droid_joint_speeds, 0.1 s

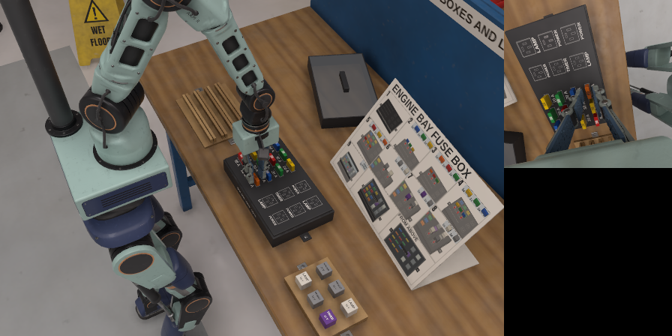R joints 45 22 24 140 -25 21 -90, 313 -122 90, 0 0 -100, -100 -1 0, 22. Torso joints 429. Base. Camera -72 -873 1156, 28 56 -78, 89 -45 -1

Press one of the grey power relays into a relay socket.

[0.49, -0.09, 0.19, -0.23, 0.22, 0.33, -0.54, 0.70, 0.000, 0.000, 0.000, 0.00]
